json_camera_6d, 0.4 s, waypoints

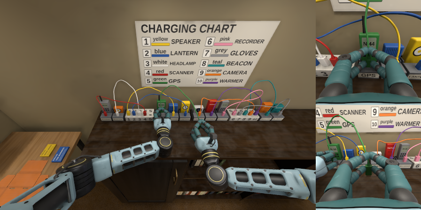R 194 91 580, -1 -68 73, 100 0 1, 0, tips 19 -2 130, 19 6 132, -19 14 131, -19 -13 131. L 19 38 690, -3 -60 80, 100 -2 3, 0, tips 19 4 131, 19 -6 131, -19 -11 130, -19 11 131. Base. Head 0 43. Camera 571, 0 -73 -68
{"right": {"position": [0.194, 0.091, 0.580], "rotation": [0.002, -0.732, -0.681, 1.000, -0.004, 0.007], "gripper": 0.000, "thumb": [0.019, -0.002, 0.130], "index": [0.019, 0.006, 0.132], "middle": [-0.019, 0.014, 0.131], "ring": [-0.019, -0.013, 0.131]}, "left": {"position": [0.019, 0.038, 0.690], "rotation": [0.003, -0.799, -0.601, 0.999, -0.018, 0.028], "gripper": 0.000, "thumb": [0.019, 0.004, 0.131], "index": [0.019, -0.006, 0.131], "middle": [-0.019, -0.011, 0.130], "ring": [-0.019, 0.011, 0.131]}, "base": [0.000, 0.000, 0.000], "head": [0.001, 0.750]}

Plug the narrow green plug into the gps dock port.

{"right": {"position": [0.195, 0.091, 0.580], "rotation": [0.002, -0.733, -0.680, 1.000, -0.004, 0.007], "gripper": 0.000, "thumb": [0.019, 0.025, 0.111], "index": [0.019, -0.035, 0.097], "middle": [-0.019, -0.026, 0.102], "ring": [-0.019, 0.026, 0.102]}, "left": {"position": [0.018, 0.043, 0.697], "rotation": [0.000, -0.802, -0.597, 0.999, -0.020, 0.027], "gripper": 0.001, "thumb": [0.019, -0.025, 0.111], "index": [0.019, 0.034, 0.099], "middle": [-0.019, 0.028, 0.101], "ring": [-0.019, -0.029, 0.101]}, "base": [0.000, 0.001, 0.000], "head": [0.002, 0.750]}
